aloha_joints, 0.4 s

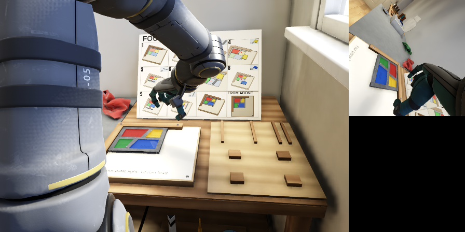R joints -19 17 -39 112 -104 -54 56, 513 -1 991, 28 5 -96, 56 80 20, 40, tips 13 3 98, 13 75 99, 5 37 62. Torso joints 540. Base. Camera -72 -123 1269, 88 16 -44, 14 -99 -7
[-0.329, 0.303, -0.686, 1.958, -1.820, -0.950, 0.984, 0.50, 0.013, 0.003, 0.098, 0.013, 0.075, 0.099, 0.005, 0.037, 0.062, 0.540, 0.000, 0.000, 0.000]

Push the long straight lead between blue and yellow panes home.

[-0.389, 0.119, -0.704, 2.119, -1.778, -0.728, 0.985, 0.50, 0.013, 0.003, 0.098, 0.013, 0.075, 0.099, 0.005, 0.037, 0.062, 0.540, 0.000, 0.000, 0.000]
